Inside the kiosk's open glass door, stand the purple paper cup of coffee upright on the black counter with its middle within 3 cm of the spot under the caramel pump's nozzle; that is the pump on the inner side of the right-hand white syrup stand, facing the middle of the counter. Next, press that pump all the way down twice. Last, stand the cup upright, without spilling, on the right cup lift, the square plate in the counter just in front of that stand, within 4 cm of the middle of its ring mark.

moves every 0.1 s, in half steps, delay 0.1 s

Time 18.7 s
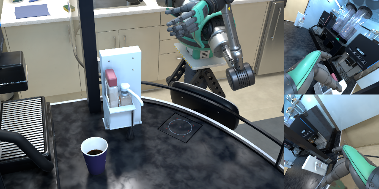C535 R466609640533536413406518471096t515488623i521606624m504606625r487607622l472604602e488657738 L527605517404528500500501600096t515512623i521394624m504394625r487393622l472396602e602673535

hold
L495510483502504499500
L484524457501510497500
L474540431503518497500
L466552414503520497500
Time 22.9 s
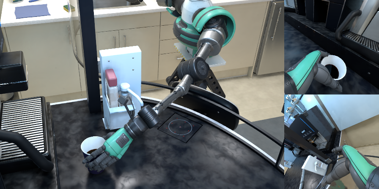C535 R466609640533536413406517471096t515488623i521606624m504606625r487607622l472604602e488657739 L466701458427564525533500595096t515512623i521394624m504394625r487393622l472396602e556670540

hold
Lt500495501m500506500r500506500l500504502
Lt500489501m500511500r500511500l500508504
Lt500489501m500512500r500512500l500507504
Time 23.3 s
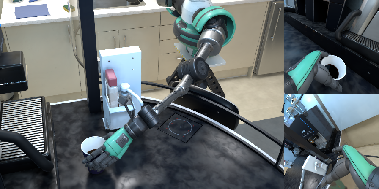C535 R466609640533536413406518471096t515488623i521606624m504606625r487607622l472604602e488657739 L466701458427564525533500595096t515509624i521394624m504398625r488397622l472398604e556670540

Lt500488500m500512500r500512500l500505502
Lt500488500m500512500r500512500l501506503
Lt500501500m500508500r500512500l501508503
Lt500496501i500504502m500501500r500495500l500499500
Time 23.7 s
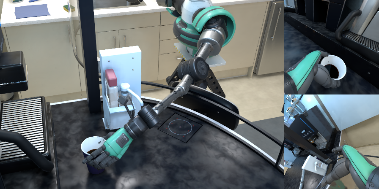C535 R466609640533536413406518471096t515488623i521606624m504606625r487607622l472604602e488657739 L466701458427564525533500595081t515498624i521394624m504409625r488411622l472406607e556670540

Lt500490501i500505502r500492500l500497499
Lt500484501i500506502r500493500
Lt500488500m500503499r500499500
Lt500489500i500506502m500505500l500501500
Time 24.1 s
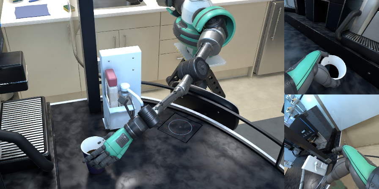C535 R466609640533536413406517471096t515488623i521606624m504606625r487607622l472604602e488657739 L466701459427564525533500595079t515496625i521396625m504408625r487407622l473406607e556670540

hold
Lr500501500
Li499504501
hold
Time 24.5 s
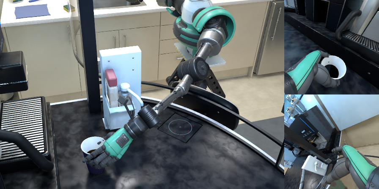C535 R466609640533536413406518471096t515488623i521606624m504606625r487607622l472604602e488657739 L466701458427564525533500595076t515495625i521399626m504410626r487408622l473407607e556670540

hold
Lt501489500i500503501m500505500r500501500
hold
hold
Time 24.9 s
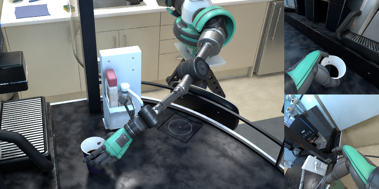C535 R466609640533536413406518471096t515488623i521606624m504606625r487607622l472604602e488657739 L466701459427564525533500595074t515494625i521399626m504410626r487408622l473407607e556670540

hold
L504494499500502500500
L509482501500506500500
L516472503501510502500
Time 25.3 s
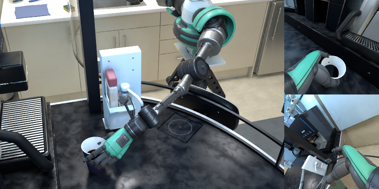C535 R466609640533536413406518471096t515488623i521606624m504606625r487607622l472604602e488657739 L467700458428564526533500594074t515494625i521400626m504411626r488409622l473407607e555669540

L525472505500512500500
R503498501 L522476503500510500500
L513486502
L503494503
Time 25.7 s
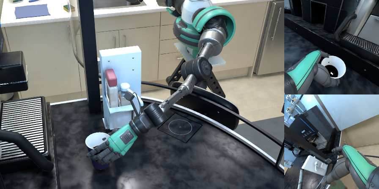C535 R466609640533536413406517471096t515488623i521606624m504606625r487607622l472604602e488656739 L471695459430564531540500592073t515494625i521400626m504411626r488409622l473407607e559669538

hold
hold
hold
hold
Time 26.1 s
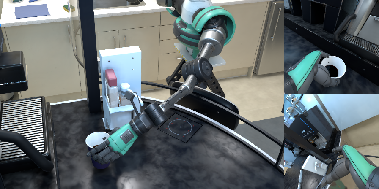C535 R466609640533536413406518471096t515488623i521606624m504606625r487607622l472604602e488656739 L471696459430564531540500592073t515494625i521400626m504411626r488409622l473407607e559669538

hold
L503496501
hold
hold
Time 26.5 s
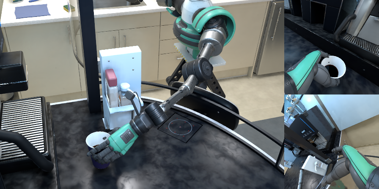C535 R466609640533536413406518471096t515488623i521606624m504606625r487607622l472604602e488656739 L471695460430564531540500592073t515494625i521400626m504411626r488409622l473407607e560670538

hold
L519496500500508500500
L539494502500516500500
L558492505500522500500
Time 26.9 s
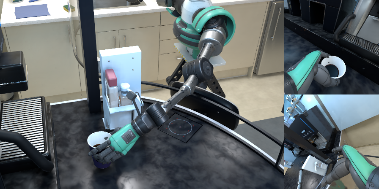C535 R466609640533536413406518471096t515488623i521606624m504606625r487607622l472604602e488656738 L475695460431564535545500589073t515493625i521400626m504411626r488409622l473407607e561669538

L569494512500526500500
L579494517500530500500
L583498522500534500500
L580498527501536502500
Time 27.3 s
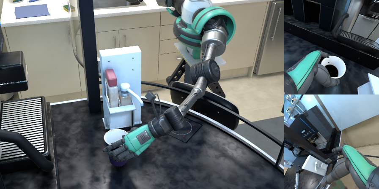C535 R466609640533536413406518471096t515488623i521606624m504606625r487607622l472604602e488656738 L488694463439564546560500580073t515493625i521400626m504411626r487409622l473407607e567670536

L574500533502536499500
L563498541502534499500
L554498544502534499500
L542498545500534500500
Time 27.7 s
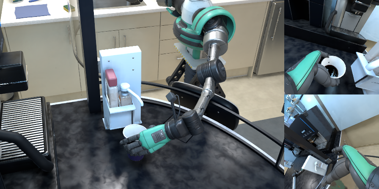C535 R466609640533536413406518471096t515488623i521606624m504606625r487607622l472604602e488656739 L504694471453564561579500561073t515493625i521400626m504411626r487409622l472407607e574669534

L529498545500532500500
L516504543502530499500
L505510541502526499500
L496520535500520500500
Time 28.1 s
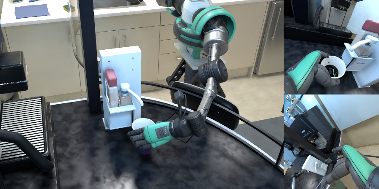C535 R466609640533536413406518471096t515488623i521606624m504606625r487607622l472604602e488656739 L508695480467564569590500543073t515493625i521400626m504411626r487409622l472407607e573668534

L496530527500514500500
L495526516500510500500
L498520507
L499510504
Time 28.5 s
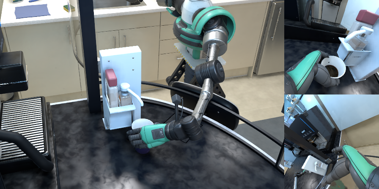C535 R466609640533536413406518471096t515488623i521606624m504606625r487607622l472604602e488656738 L507701484472564572593500536073t515493625i521400626m504411626r487409622l472407607e571669535

hold
hold
hold
L500504500t500493500i499501500r500501500l500502501
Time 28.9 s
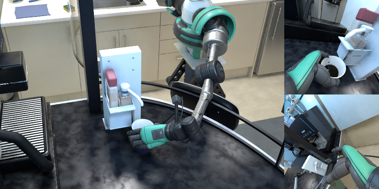C535 R466609640533536413406517471096t515488623i521606624m504606625r487607622l472604602e488656738 L508701484472564571593500536072t515493625i521400626m504411626r487409622l472407607e571670535

Lt500498500i500501500m500501500l500500501
Lt500501500i500499500m500499500r500499500l500499500
Lt500501500m500498500r500498500l500498499
Lt500501500i500497499m500497500r500497500l500497499
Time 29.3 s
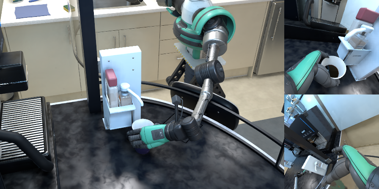C535 R466609640533536413406518471096t515488623i521606624m504606625r487607622l472604602e488656739 L507701484472564571593500536076t515496625i521400626m504410626r487408622l473407608e571670535

Lt500501500m500497500r500497500l500496498
Lt500506500i500498499m500493500r500493500l500493497
L498500501t500515499i500496499m500486500r500489500l500492496
Lt500517497i500494498r500492500l499490495
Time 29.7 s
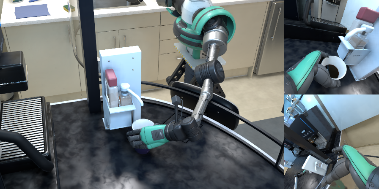C535 R466609640533536413406518471096t515488623i521606624m504606625r487607622l472604602e488656739 L507702484472564571593500536089t515505625i521400626m504401626r487400622l473401605e571670535

Lt500514495i500493497m500493499r500493500
Li500496498l499497498
Lt500499501
Lt502496502
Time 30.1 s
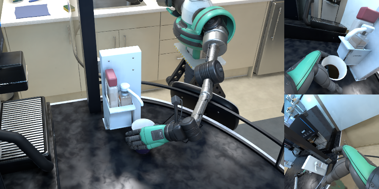C535 R466609640533536413406518471096t515488623i521606624m504606625r487607622l472604602e488656739 L507702484472564572593500536096t515518620i521396625m504394625r487393622l472396602e571670535

Lt502495502l500501501
Lt499497501i500495498
Ll501500500
Li500495498l500499500
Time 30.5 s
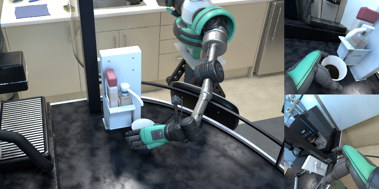C535 R466609640533536413406518471096t515488623i521606624m504606625r487607622l472604602e488656738 L507702484472564571593500536096t516512623i521395625m504394625r487393622l472396603e571670535

hold
Li500496498
hold
hold
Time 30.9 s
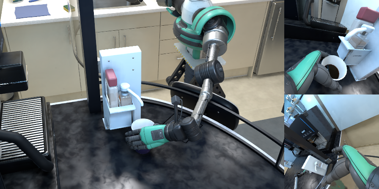C535 R466609640533536413406518471096t515488623i521606624m504606625r487607622l472604602e488656738 L507702484472564572593500536096t515512623i521395624m504394625r487393622l472395602e571670535

hold
hold
hold
hold
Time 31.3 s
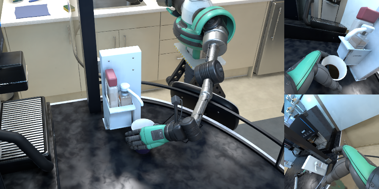C535 R466609640533536413406518471096t515488623i521606624m504606625r487607622l472604602e488656738 L507702484472564571593500536096t515512623i521395624m504394625r487393622l472395602e571670535

Li500496498
hold
hold
hold
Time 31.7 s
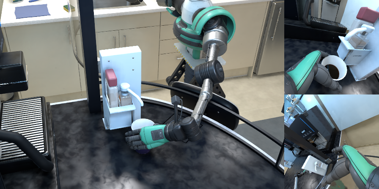C535 R466609640533536413406518471096t515488623i521606624m504606625r487607622l472604602e488656738 L507702484472564571593500536096t515512623i521394624m504394625r487393622l472395602e571670535

hold
hold
hold
hold
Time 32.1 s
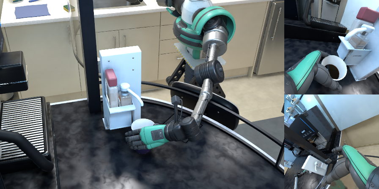C535 R466609640533536413406518471096t515488623i521606624m504606625r487607622l472604602e488656738 L507702484472564571593500536096t515512623i521394624m504394625r487393622l472395602e571670535

hold
hold
Li501495497
hold
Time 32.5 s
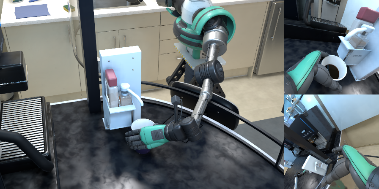C535 R466609640533536413406518471096t515488623i521606624m504606625r487607622l472604602e488656738 L507702484472564571593500536096t515512623i521394624m504394625r487393622l472395602e571670535

Li501495497
hold
hold
Li500495497
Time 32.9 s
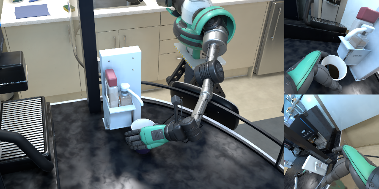C535 R466609640533536413406518471096t515488623i521606624m504606625r487607622l472604602e488656738 L507702484472564572593500536096t515512623i522393624m504394625r487393622l472395602e571670535

hold
hold
Li500496498
hold
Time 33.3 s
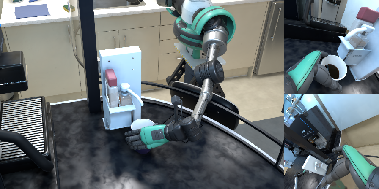C535 R466609640533536413406518471096t515488623i521606624m504606625r487607622l472604602e488656738 L507702484472564571593500536096t515512623i521392623m504394625r487393622l472395602e571670535

hold
hold
Li500497498
Li500497498
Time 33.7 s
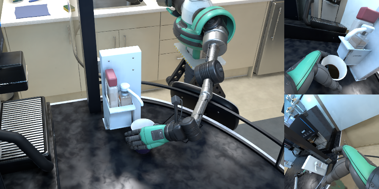C535 R466609640533536413406518471096t515488623i521606624m504606625r487607622l472604602e488656738 L507702484472564571593500536096t515512623i521392623m504394625r487393622l472395602e571670535

hold
hold
hold
hold
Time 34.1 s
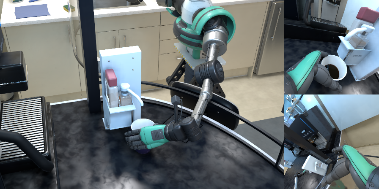C535 R466609640533536413406518471096t515488623i521606624m504606625r487607622l472604602e488656738 L507702484472564571593500536096t515512623i521392623m504394625r487393622l472395602e571670535

hold
hold
hold
L502496499
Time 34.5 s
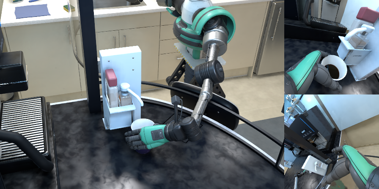C535 R466609640533536413406518471096t515488623i521606624m504606625r487607622l472604602e488656738 L507702484472564571593500536096t515512623i521392623m504394625r487393622l472395602e571670535

L503480497496502499500
L505458494491502499500
L504434492485502499500i501500500
L506414492479504500500i500501500
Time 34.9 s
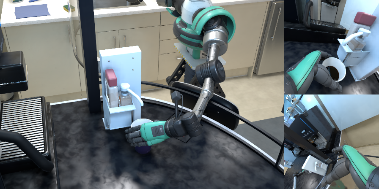C535 R466609640533536413406518471096t515488623i521606624m504606625r487607622l472604602e488656738 L508696483473567569593500536096t515512623i521393624m504394625r487393622l472395602e572669534

L502398493475504502500i500501500e525472492
L495388497471502503500
L487388506468502504500
L478388511464502507500
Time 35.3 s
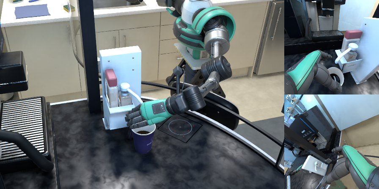C535 R466609640533536413406518471096t515488623i521606624m504606625r487607622l472604602e488657738 L507673482474581553594509532096t515512623i521398626m504394625r487393622l472395602e578663532

L469396520464502507500
L460406527465500509500
L450420535463502510500
L443434539464502512500
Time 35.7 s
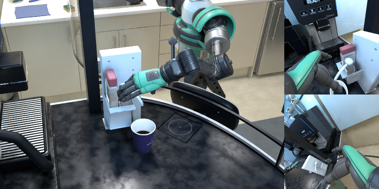C535 R466609640533536413406518471096t515488623i521606624m504606625r487607622l472604602e488657738 L499653486470590530594522527096t515512623i521398626m504394625r487393622l472395602e578661532

L437452545464504512500
L434470548466504511500
L435488548470504510500
L442500542473504508500
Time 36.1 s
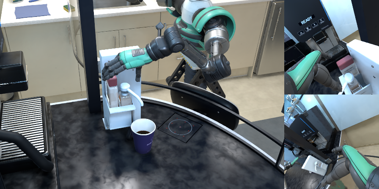C535 R466609640533536413406518471096t515488623i521606624m504606625r487607622l472604602e488657738 L485646495464593508592534517096t515512623i521398626m504394625r487393622l472395602e576663533

L450510535477504507500
L460514527483504505500
L478510516490504503500
hold
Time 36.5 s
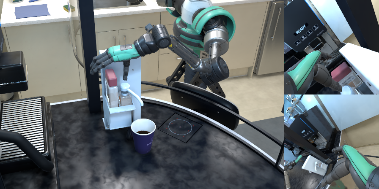C535 R466609640533536413406518471096t515488623i521606624m504606625r487607622l472604602e488657738 L477649500461592497592539510096t515512623i521398626m504394625r487393622l472395602e574666533

L500500500501500502500
hold
hold
L502498499
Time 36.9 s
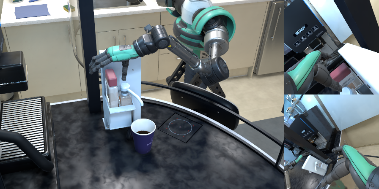C535 R466609640533536413406517471096t515488623i521606624m504606625r487607622l472604602e488657738 L477649500460592497591540510096t515512623i521398626m504394625r487393622l472395602e575667533

hold
hold
hold
hold
